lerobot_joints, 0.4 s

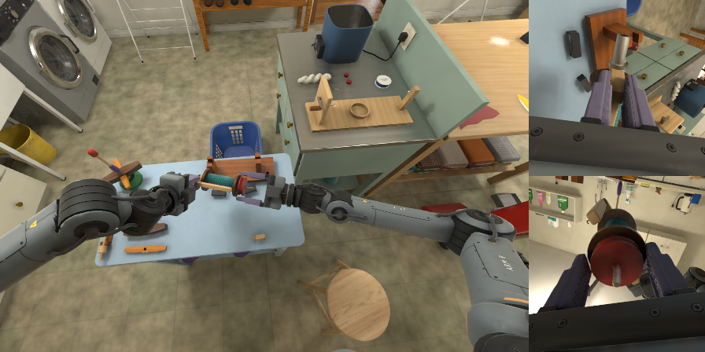R joints 37 49 -77 110 7 11 28, 469 -5 991, 42 91 -4, -85 38 -35, 66. L joints 70 53 -76 126 -61 -37 34, 499 132 1022, 58 -29 -76, 70 -30 65, 17. Torso joints 694. Base. Camera 220 -14 1566, 42 -10 -90, -22 -97 0
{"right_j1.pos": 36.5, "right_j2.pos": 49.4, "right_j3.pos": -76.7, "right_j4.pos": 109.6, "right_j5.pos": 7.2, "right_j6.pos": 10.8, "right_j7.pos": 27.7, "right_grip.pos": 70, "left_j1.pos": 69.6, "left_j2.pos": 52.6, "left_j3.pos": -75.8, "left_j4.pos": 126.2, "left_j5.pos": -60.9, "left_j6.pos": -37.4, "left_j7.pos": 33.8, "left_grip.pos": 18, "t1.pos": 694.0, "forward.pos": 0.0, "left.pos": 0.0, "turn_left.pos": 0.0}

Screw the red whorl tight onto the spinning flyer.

{"right_j1.pos": 42.1, "right_j2.pos": 49.9, "right_j3.pos": -84.8, "right_j4.pos": 109.3, "right_j5.pos": 12.7, "right_j6.pos": 10.7, "right_j7.pos": -22.5, "right_grip.pos": 70, "left_j1.pos": 69.5, "left_j2.pos": 52.8, "left_j3.pos": -75.7, "left_j4.pos": 126.3, "left_j5.pos": -60.5, "left_j6.pos": -37.3, "left_j7.pos": 33.6, "left_grip.pos": 0, "t1.pos": 693.9, "forward.pos": 0.1, "left.pos": 0.1, "turn_left.pos": 0.0}
